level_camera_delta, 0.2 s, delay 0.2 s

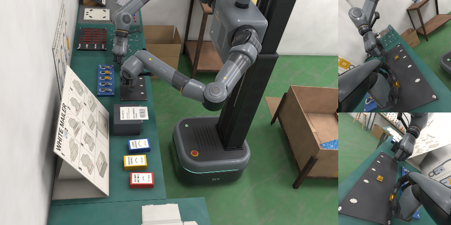R -133 1008 1374, 0 100 0, -10 0 -99, 0, tips 17 35 107, 25 56 109, 6 43 68, -13 40 60. L -78 1007 1187, 0 100 -1, 27 -1 -96, 2, tips 17 -33 108, 25 -58 109, 6 -44 68, -13 -40 60. Camera 1040, 7 69 72, 99 -11 0

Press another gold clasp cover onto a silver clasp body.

R438496483500497500500t501505498i500495497m500501496r500502496 L414497494500500500498t501493497i499506497m500500497r500500498
